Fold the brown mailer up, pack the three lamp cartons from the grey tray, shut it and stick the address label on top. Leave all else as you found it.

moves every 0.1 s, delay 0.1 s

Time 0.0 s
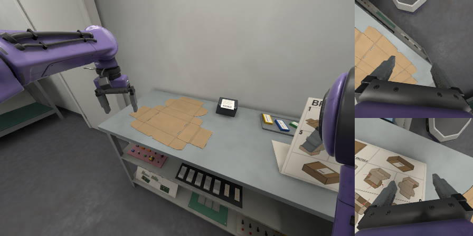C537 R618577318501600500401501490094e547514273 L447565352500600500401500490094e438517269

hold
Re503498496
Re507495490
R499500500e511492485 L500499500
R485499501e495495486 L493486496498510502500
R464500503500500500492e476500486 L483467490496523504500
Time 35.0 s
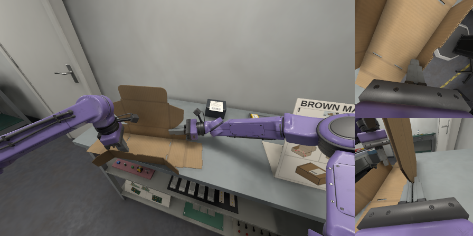C537 R491600360403520510509495599006e597549301 L448602332512599506522503403000e381564273

hold
hold
hold
hold
hold
L499501500
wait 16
L499501502500497500500
L497501508500484500500
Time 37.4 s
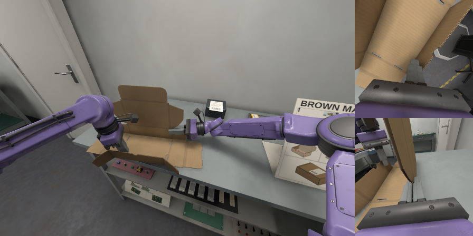C537 R491600360403520510509495599006e597549302 L447602332512599505522503403000e381564273

L494501514500469499500
L491500519500457499500
L488499521501451499500
L485499519501449499500e501492498
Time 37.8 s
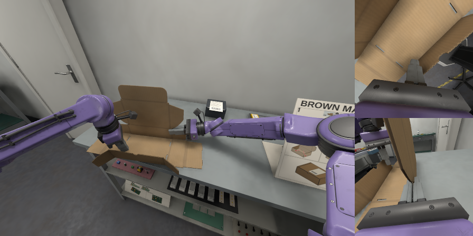C537 R491600360403520510509495599006e597549302 L446602335511599508547502412000e381562273

L482499517501448499524
L478500514501445499500
L475497512501444499500
L477483509500450499500
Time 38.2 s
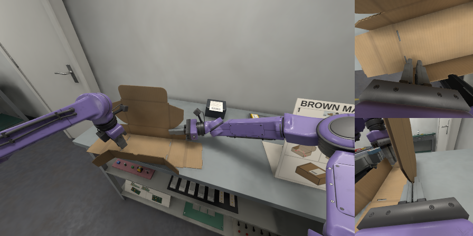C537 R491600360403520510509495599006e597549302 L441602341505599514587502451024e382559272

L480468507498459498500
L479466510494463496500e509481501
L476474514489462492503
L472486518485459489500
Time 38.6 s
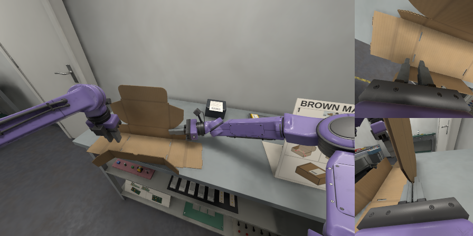C537 R491600360403520510509495599006e597549302 L434595343500599514600500500024e383553270

L470494520483458487500
L470498522482458487500
L473499524482458486504
L477501526482458486500
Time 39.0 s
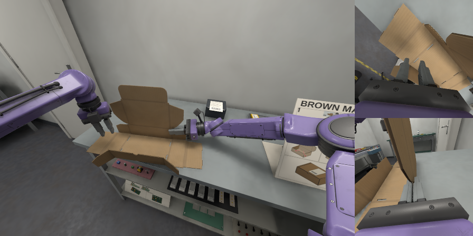C537 R491600360403520510509495599006e597549302 L425591349511599498589491545027e387550273

L483503528483458486500
L490506530483458486500e522510529
L498507533483458486503e525515531
L504509536482458486500
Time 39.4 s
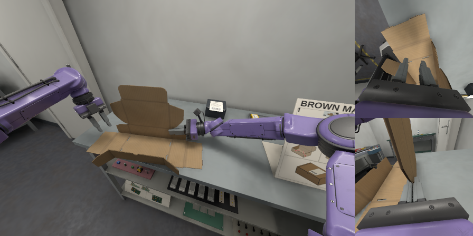C537 R491600360403520510509495599006e597549302 L419591357530595488557492582031e394550281

L507509536483460487500
L506507527488471491500
L503505516493483495500
L501502507
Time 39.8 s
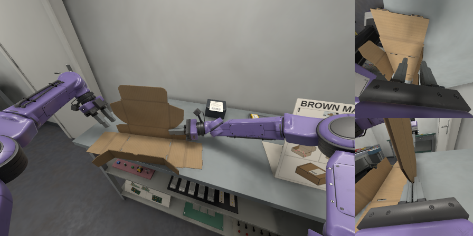C537 R491600360403520510509495599006e597549301 L420594367548587488517504599034e404557291

hold
hold
hold
L501501508504503499500
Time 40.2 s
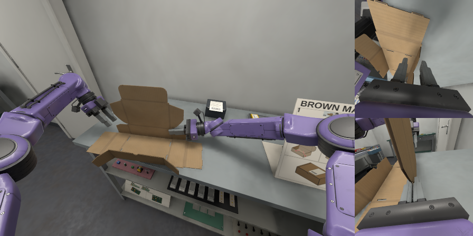C537 R491600360403520510509495599006e597550302 L420594369551586489510506599034e405558293

L503503513506505498497
L507510513506505498500
L511518508504503499495
L514524502
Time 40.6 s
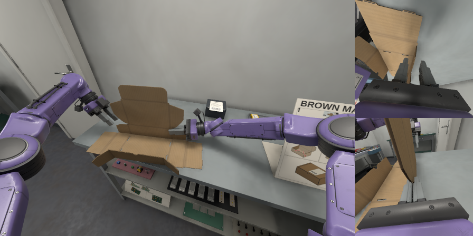C537 R491600360403520510509495599006e597550301 L422595372552585492515501599028e408560295

L514525499501501500492
L511519499
L506511499500498500480
L502504495499486500500
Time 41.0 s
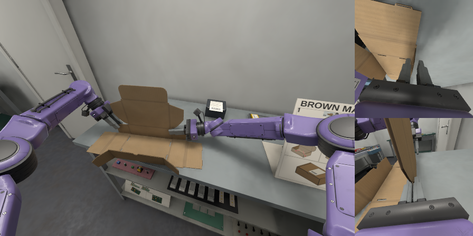C537 R491600360403520510509495599006e597549302 L426602372552585492516500599006e404560293

L500502489499473500500
L502501484500462500500
L503501481500457499500e451480442
L506501480500455499500
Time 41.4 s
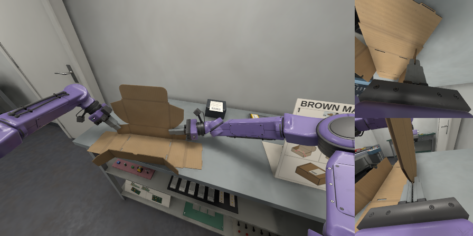C537 R491600360403520510509495599006e597549302 L426603368551585507487499599002e394555284

L508502481500455499500
L511501482500455499500
L513501484500455499500
L515501486499455499500
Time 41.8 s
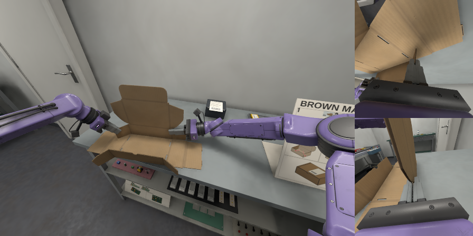C537 R491600360403520510509495599006e597550302 L428603362541585533440499580002e383548266

L517502488499455499500
L519502490499456499500e540445489
L520502492499456499500e559440495
L520501494499456499500e577440501
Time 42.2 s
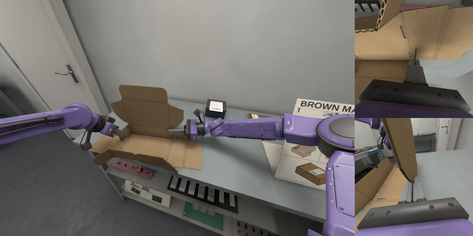C537 R491600360403520510509495599006e597550302 L434603358521584550408499540002e389534258

L520501497499456499500e592446505
L521502500499455500500e600459509
L521502503499455500500e600474511
L520502505499455500500
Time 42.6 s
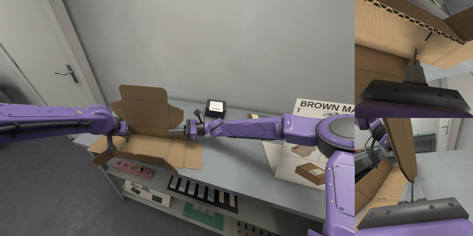C537 R491600360402520510509495599006e597550302 L440603357494584554400500490002e416516259

L519502507499457499500
L514502506500468499500
hold
L504502503501493500500
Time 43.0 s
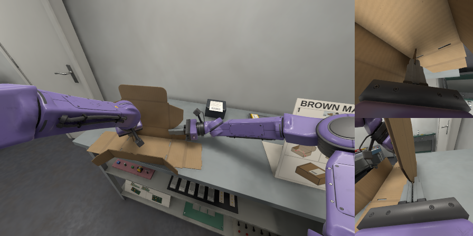C537 R491600360402520510509495599006e596550302 L445603359473585545414500449002e443513263

L501502501500499500500
L495501499500513500500
L488501496499529500522
L483501495499540500500e425498487
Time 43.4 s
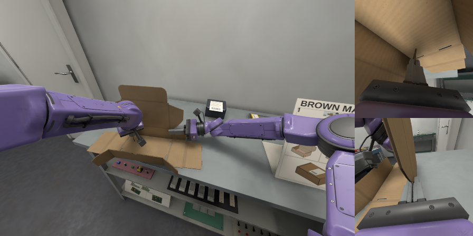C537 R491600360403520510509495599006e596549302 L445603359474584547413500451003e445514263

L481499495500543500500e410507486
L483484487500537499500
L484466479499529499492
L480452474494521495500
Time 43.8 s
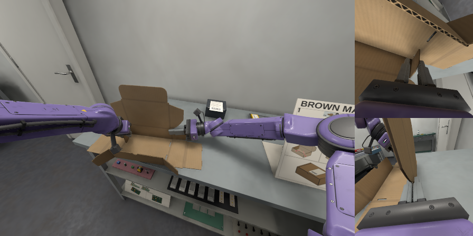C537 R491600360402520510509496599006e597550301 L440601355497585553400500493024e420514258

L472448475488517491490
L461455484481514485500
L453465495476513481500
R501506501497500501500 L448480508474512478500
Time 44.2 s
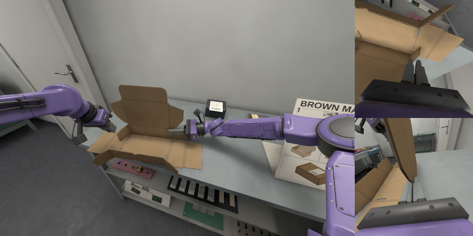C537 R491600360403520510509495599006e597550302 L430585348514590541401511511008e397522247

R502505502495500503500 L446495519475510477492
R503504503493499505500 L446511524479507475500
R504503503492499506500 L446522524483505473500
R504502503492499507500 L448531519489502470500
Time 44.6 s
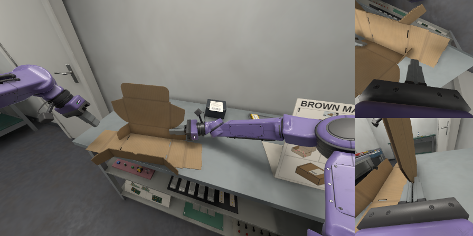C537 R491600360402516509509500600006e597551302 L413583353541590514409539515000e390533259

R504501503492499508500 L449536514493500469500
R504500503493499508500e504514504 L452538511497498469500
R505499503493499509500 L454537509498497471500
R504500502494499508500 L464530507499497477500
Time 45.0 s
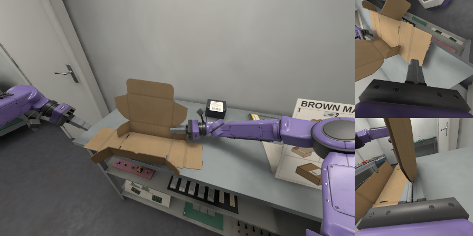C537 R493599361401511507508508599006e598553303 L397594357569572507428568511000e387550273

L478520505
hold
L498503501
hold
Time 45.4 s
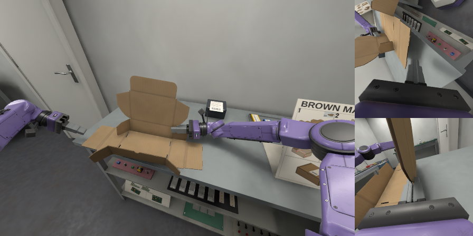C537 R493599361400507506507512599006e598555303 L390600359579560509439579510000e388565281

hold
R500505499501501499500 L500485480498511507510
R499505498503501498500 L501469459497522515514
R498506498504501496500 L507455443497531521500
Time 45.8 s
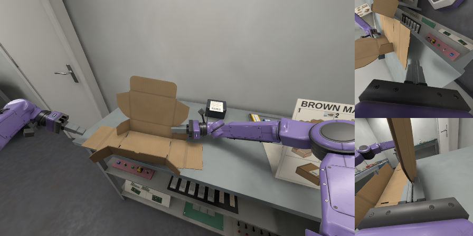C537 R493599361400508506507512599006e598555303 L390599356578563504437577512013e388565281

R498506497505501496500 L515450438498535524508e493450463
R498506498505501495500 L528454441501536525500e493454457
R498507498505501495500 L538461445504536526508e493461455
R498507498505501495500 L549476450509534526500
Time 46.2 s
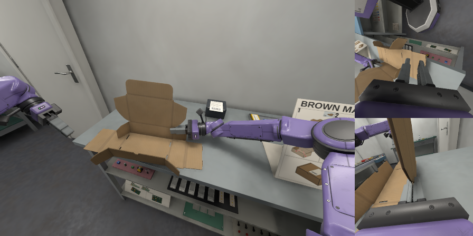C537 R492600361401513507508505600006e598553303 L395584338556580479429560536030e386549271

R498506498505501495500 L556491456514531527506
R498507498504501495500 L558512465519527528500
R497508498504500494500 L555527473524523528500
R498508499503500495500 L543539483527518529500e483516478
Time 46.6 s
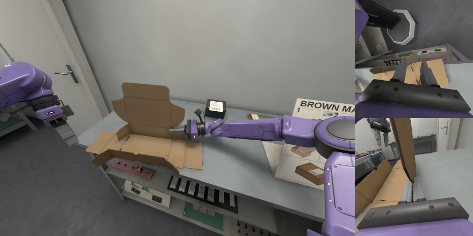C537 R491600360402517509509499600006e597552302 L412582324522595479432531566036e382543257

L531542492528514527500
R499508500 L518532498521509520500
L510518501
L504507501
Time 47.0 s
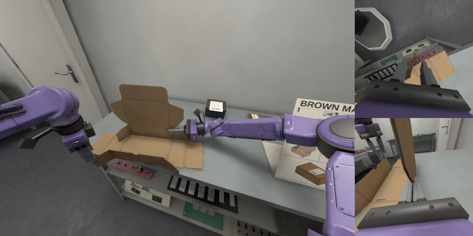C537 R491600360402520510509496599006e597550302 L422593321493600504439492579036e377547251

L501503501502501500500
hold
hold
L500500501500500500500
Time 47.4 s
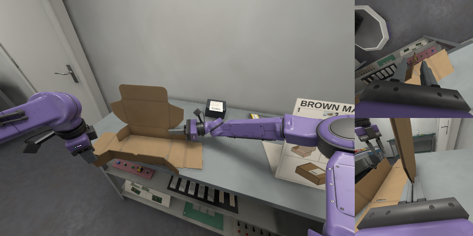C537 R491600360402520510509496599006e597550302 L422594321492599507440489579036e377548251

R500507501 L500505503499500501497
R500504501 L500514505497500501500
R499503501 L500523507496501501497
L500527509495501501500
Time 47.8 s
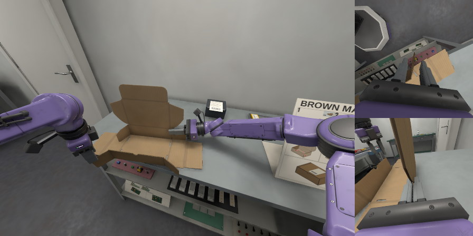C537 R491600360402520510509496599006e597550302 L422596321491599506440490580030e377548251

L501523507496501500500
R500503500 L500515505
R500503500 L498507506498509501470
L494501513497525503500
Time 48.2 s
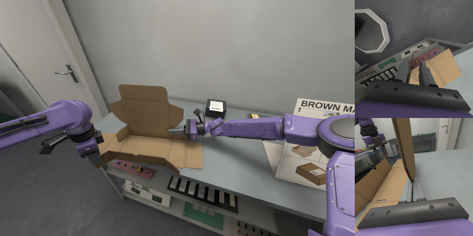C537 R491600360403520510509496599006e597550301 L423603323490600501441493581016e378548255

L493498520496542504500e502507515
L493498526496552504500
L496499528497557503500
L500500529497558502500
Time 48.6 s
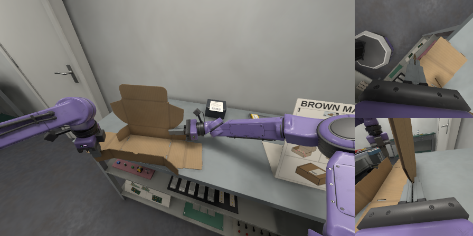C537 R491600359403520510509496599006e597550301 L420603329486599502481495598002e379549259

L504500529497559501500e502515517
L509501528497559500500
L513501526498559499500
L517501524499559499500
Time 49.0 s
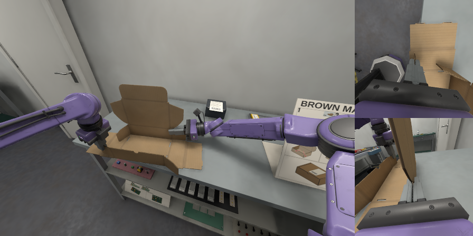C537 R491600360403520510509496599006e597550301 L422602338486599507545500589002e381553265

L520501520500559499500
L523501517501559500500e502516513
L525500512501559500500e501517511
L527500508502559500500
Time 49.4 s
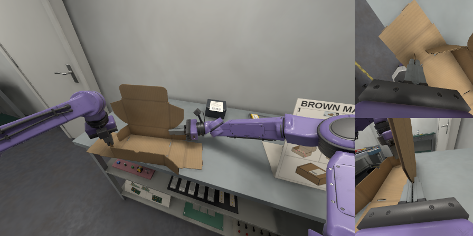C537 R491600360403520510509496599006e598550301 L428602344494599512590501543002e382557270

L528500504502559500500
L528500500502559500500
L528500495502558500500e501513507
L527500491502558500500e500514506
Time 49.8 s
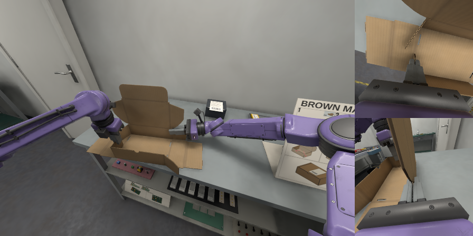C537 R491600360403520510509496599006e598550301 L436602345502599514598501479002e382561273

L525500487501559500500e500513505
L523501483501559500500e499512503
L520501480501559500500e499514503
L517501477501559501500
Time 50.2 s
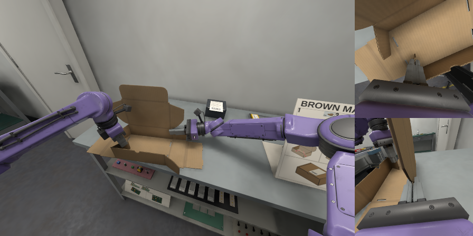C537 R491600360403520510509496599006e598550301 L443602341511599510565501424002e382565275

L512501480501549501500
L508501487501532501500
hold
L503501498
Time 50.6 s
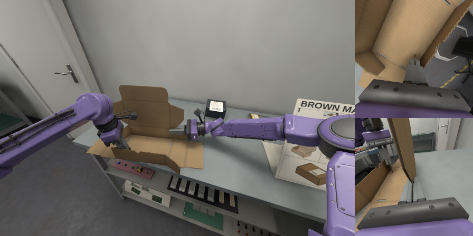C537 R492600360403520510509496599006e598550301 L446602335514599504521501402002e382569275

L503501499501503501500
hold
hold
hold
hold
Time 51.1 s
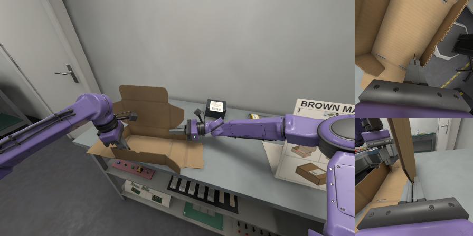C537 R492600360403520510509496599006e598550301 L447602335514599504519501402002e382569275

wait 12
L502501502501499501500
L500501508501485500500
L498501515501470500500
L494501519501457500500
L491501521501451500500e502492500
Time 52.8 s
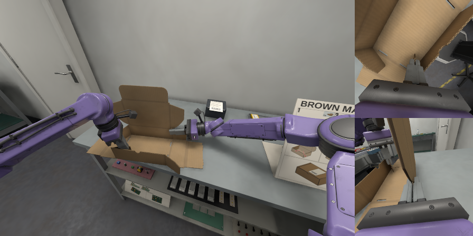C537 R492600360403521510510496599006e598550301 L446602337513599506536501407002e382568275

L487500520501449500500e501492499
L484500518501447499522e500492497
L480500516501444499500e499490495
L477497513501442499500e499488494
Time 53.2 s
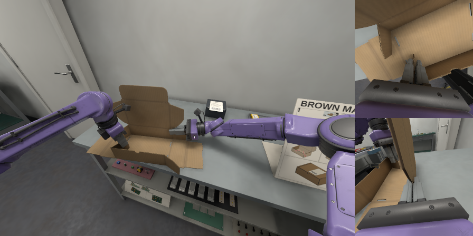C537 R491600360403520510509496599006e597550301 L442602343509599512580500440023e382565275

L479480508500447499500
L483464504499454497500
L488461501497456494500
L492469499496454491497
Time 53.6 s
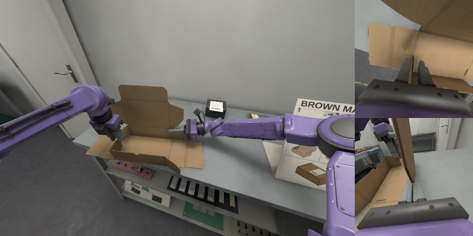C537 R491600360403520510509496599006e597550301 L435596345503599515600498493024e383560273

L494480498494450489500
L495486498494449488500e500488492
L496489498494448487500e499492493
L496491499494448486497
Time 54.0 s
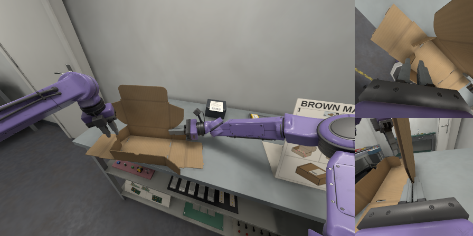C537 R491600360403521510509496599006e597550301 L433589345508599512588488546021e384553270

L496492499494448486500
L496494499493448486500
L496494499493449486500
L497494500494449486500
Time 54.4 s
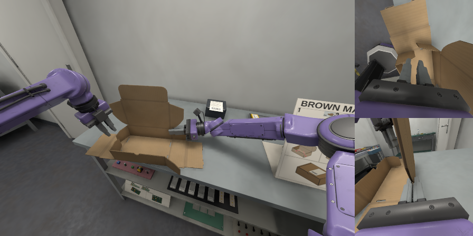C537 R491600360403521510509496599006e597550301 L432586344516598512546482587018e383551267

L496493500494448486500e494497486
L496493500494448486496e493498486
L496494500493448486500e493499485
L495494501493449486500e494498486
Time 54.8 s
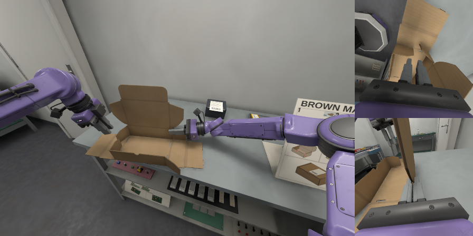C537 R491600360403521510509496599006e597550301 L431584344523596517488485598014e381549262

L494494502493449486500
L493494502493449486497
L491495503492449486500
L489495504491449486500
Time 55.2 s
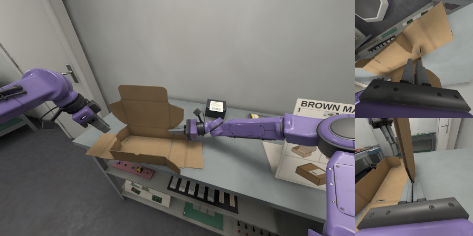C537 R491600360403521510509496599006e597550301 L429582345526594524436498577011e379548258

L485496506488450485500e500495493
L480497509486453483495e501496498
R500501501497500501500 L469501516481465482500e505499511
R502500501495499504500 L459505523478479480495e510502526
